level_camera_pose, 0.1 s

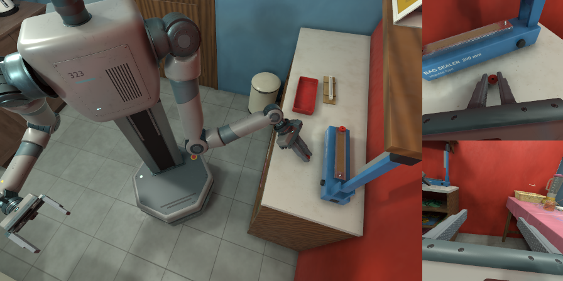R -619 764 125, 89 7 -44, -44 0 -90, 128. L 376 823 427, 63 65 -42, -55 0 -83, 23. Base. Camera 841, -5 84 54, 100 6 0
R345691281589507456456500410128 L594706357563565458445500417023 B500500500

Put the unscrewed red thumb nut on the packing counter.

L594706357563565458445500417044
